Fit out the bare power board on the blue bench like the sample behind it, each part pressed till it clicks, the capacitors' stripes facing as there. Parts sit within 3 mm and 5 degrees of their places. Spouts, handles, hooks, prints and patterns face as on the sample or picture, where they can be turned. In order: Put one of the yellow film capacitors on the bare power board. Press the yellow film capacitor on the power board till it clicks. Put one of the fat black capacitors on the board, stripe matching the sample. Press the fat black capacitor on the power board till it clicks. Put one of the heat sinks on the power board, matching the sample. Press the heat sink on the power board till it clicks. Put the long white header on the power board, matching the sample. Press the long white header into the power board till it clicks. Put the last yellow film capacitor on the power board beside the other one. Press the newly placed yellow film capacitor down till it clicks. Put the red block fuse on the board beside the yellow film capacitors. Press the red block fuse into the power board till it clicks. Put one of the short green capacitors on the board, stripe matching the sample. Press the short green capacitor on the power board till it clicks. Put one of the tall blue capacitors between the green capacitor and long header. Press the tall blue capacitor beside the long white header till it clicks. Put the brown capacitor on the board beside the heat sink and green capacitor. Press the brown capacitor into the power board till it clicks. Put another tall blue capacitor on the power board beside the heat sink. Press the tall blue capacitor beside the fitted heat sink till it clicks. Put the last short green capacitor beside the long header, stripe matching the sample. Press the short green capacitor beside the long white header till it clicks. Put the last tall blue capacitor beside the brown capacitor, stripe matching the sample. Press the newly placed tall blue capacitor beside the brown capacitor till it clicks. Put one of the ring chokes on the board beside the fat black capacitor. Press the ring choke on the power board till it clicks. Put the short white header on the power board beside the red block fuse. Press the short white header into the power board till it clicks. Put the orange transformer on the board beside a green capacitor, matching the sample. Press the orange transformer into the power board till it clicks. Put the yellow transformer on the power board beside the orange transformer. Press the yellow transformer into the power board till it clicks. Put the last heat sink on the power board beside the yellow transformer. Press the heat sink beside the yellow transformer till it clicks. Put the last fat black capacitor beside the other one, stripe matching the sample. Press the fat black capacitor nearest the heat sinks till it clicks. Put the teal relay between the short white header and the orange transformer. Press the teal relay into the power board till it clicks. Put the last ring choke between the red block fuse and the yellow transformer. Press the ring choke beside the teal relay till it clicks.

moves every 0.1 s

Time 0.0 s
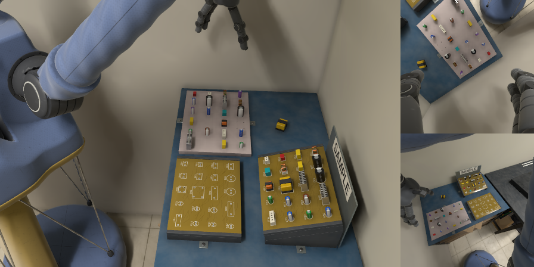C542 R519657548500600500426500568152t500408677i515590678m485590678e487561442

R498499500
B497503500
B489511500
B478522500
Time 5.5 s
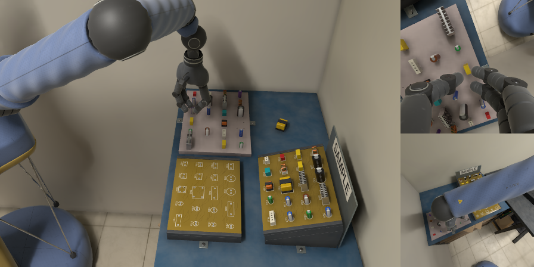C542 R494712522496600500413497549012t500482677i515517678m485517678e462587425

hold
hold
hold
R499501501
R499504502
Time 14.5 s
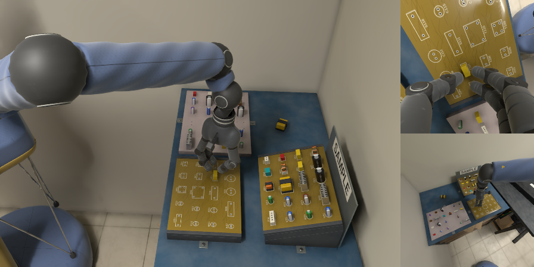C542 R512715456493600502414492550013t500481677i515517678m485517678e437588390

R486500501502501500500
R492501501
R496503501
R499503500
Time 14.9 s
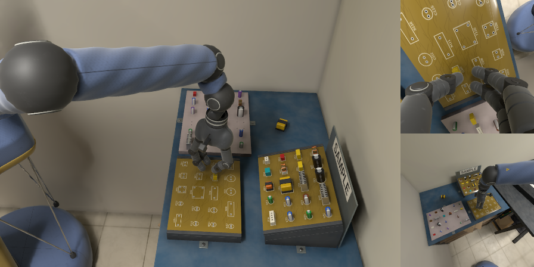C542 R508716457493600504414491550013t500482677i515517678m485517678e435589387

R501504498
R503507497t500499500
R505511496
R505514496t500495502
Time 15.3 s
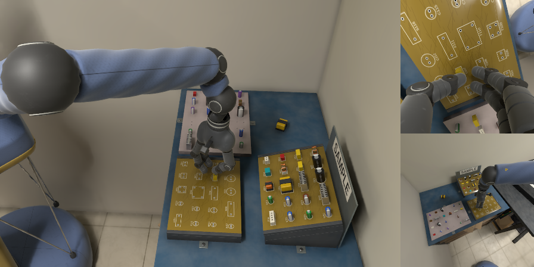C542 R510717456493600504414492550006t500489673i515517678m485517678e436590388

R504516497t500491504
R502518498t500486507
R498517499t500482510
R494514502t500477512
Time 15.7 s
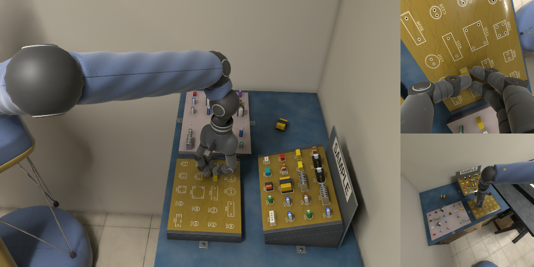C542 R512719455494600504414492551000t500496668i515517678m485517678e437591388

R489506505t500474513
R485498508t500472513
R488491507t500474511
R493487504t500478507
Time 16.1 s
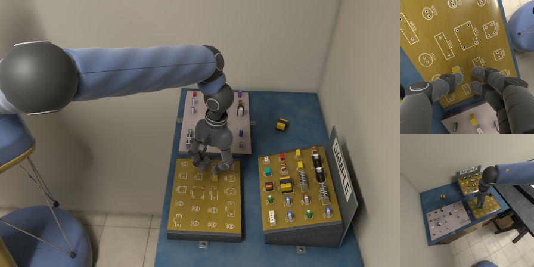C542 R509716457493600504414492550013t500481677i515517678m485517678e435589387

R497489501
Rt500506498
Rt500515495
Rt500516495
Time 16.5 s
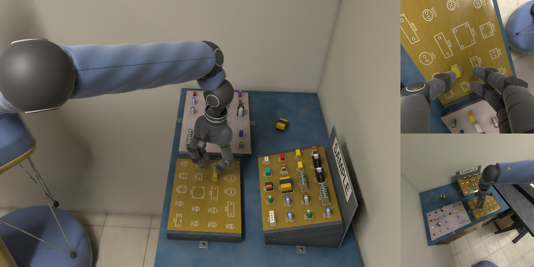C542 R508713457493600504414491550023t500472680i515517678m485517678e434588387

R499497501t500506496i500503500m500504500
R499494503500501500500t500499498i500505500m500506500
R499490506500502500500m500505500
R499488515500505500500t500498500
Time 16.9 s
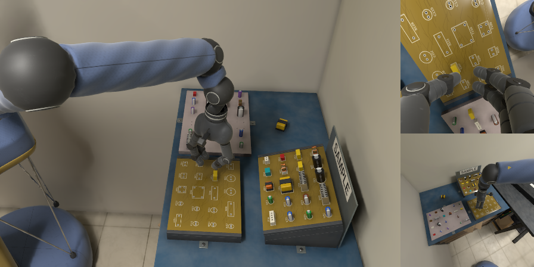C542 R508711459492600504415491552022t500477676i515521678m485521678e434587388

R499488526499509499500
R499492536499512499500
R500494544499515500500e524507517
R500497549499517500500e527507522
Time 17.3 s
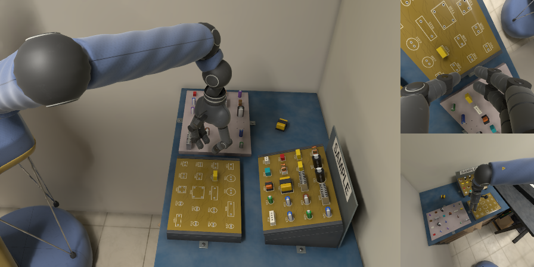C542 R508707474494600504425493566023t500476676i515522678m485522678e441588394

R500498550500517500500e527507523
R499499550500517499500
R499498550500517499500
R499499550500517499500
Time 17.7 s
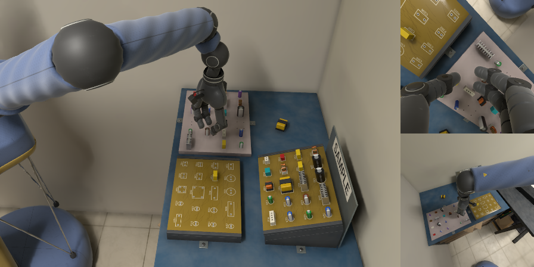C542 R509708496496600503445495583023t500476676i515522678m485522678e452588406

R500499550500517499500
R500498550501517499500
R500498550501517500500
R500498549501517500500
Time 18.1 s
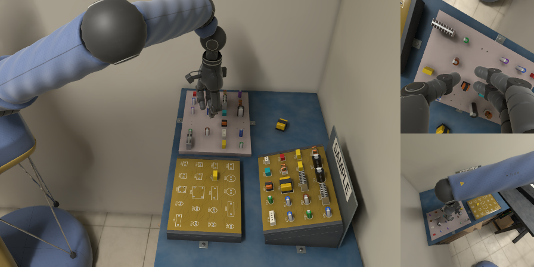C542 R509708515497600503466497594023t500476676i515522678m485522678e461586424

R500499549501517499500
R500500547501516499500
R499501543501514499500
R499503536501513499500
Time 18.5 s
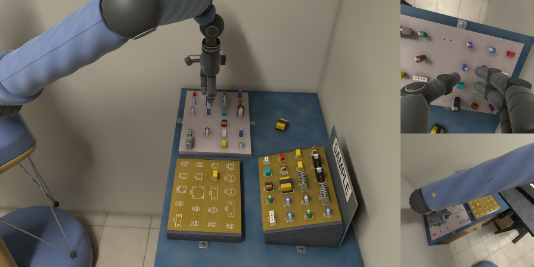C542 R509709539499600502493497600023t500476676i515522678m485522678e466583442

R499506529501510499500
R500508519501507499500
R500508511501504500500
R499505505501502500500
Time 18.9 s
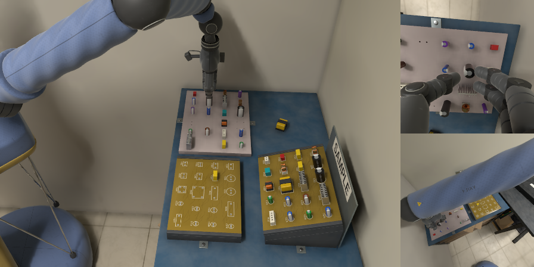C542 R510712548500600503504497600023t500476676i515522678m485522678e469584451

hold
R498499500
hold
hold
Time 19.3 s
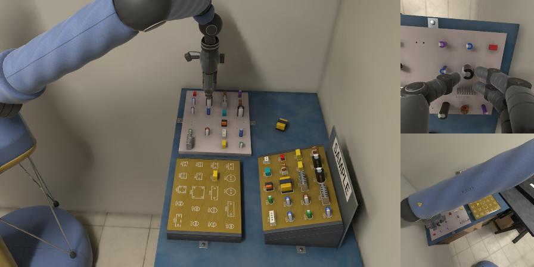C542 R510713549500600503505497600023t500476676i515522678m485522678e470585451

hold
R499502500
R499506500
R499511499
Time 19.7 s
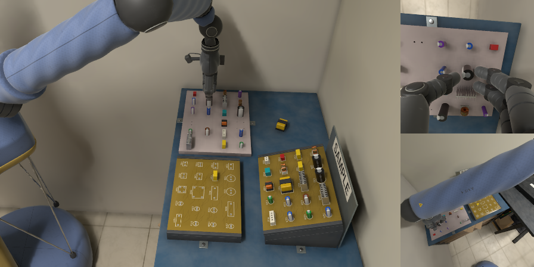C542 R510715549500600503505497600023t500476676i515522678m485522678e470586451

R499514499
R499512500
R499507500
R498503500
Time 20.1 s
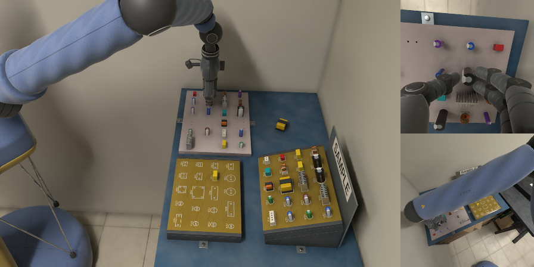C542 R510721549500600503505497600023t500476676i515522678m485522678e472588452

hold
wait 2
Rt500505500i500495500m500495500
hold
Rt500505500i500495500m500495500
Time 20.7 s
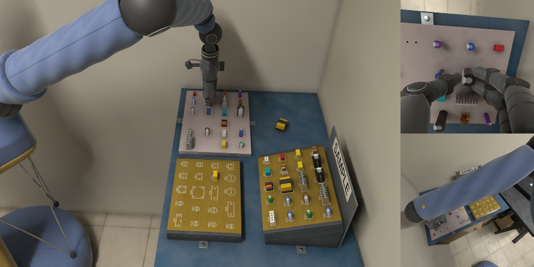C542 R510721549500600503505497600017t500479677i515519678m485519678e472588452

Rt500501499i500499499m500499499
Rt500502499i500499499m500498499
Rt500504499i500497499m500497499
hold
